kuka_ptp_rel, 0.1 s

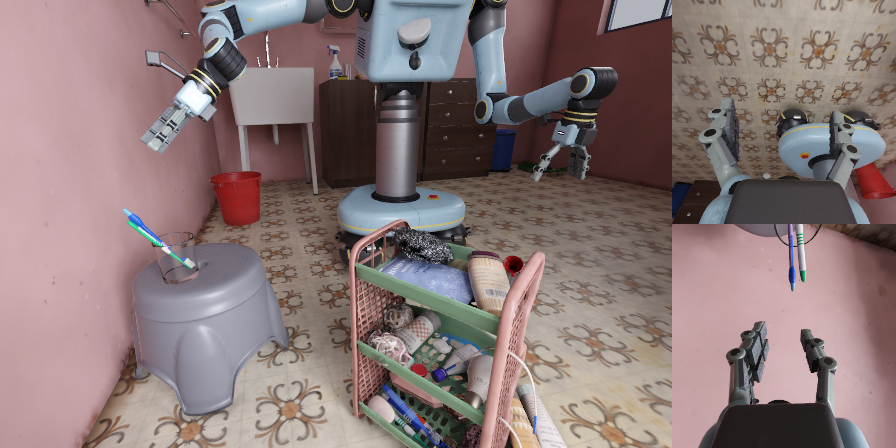R joints -7 78 99 23 -66 -77, 447 -712 544, 26 -67 -69, 95 32 4, 43. L joints 31 0 92 0 -115 0, 481 241 411, -18 0 -98, 0 -100 0, 104. Torso joints 115. Camera 1143 -491 599, -92 19 -35, 22 98 -3

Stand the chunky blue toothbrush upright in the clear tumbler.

END
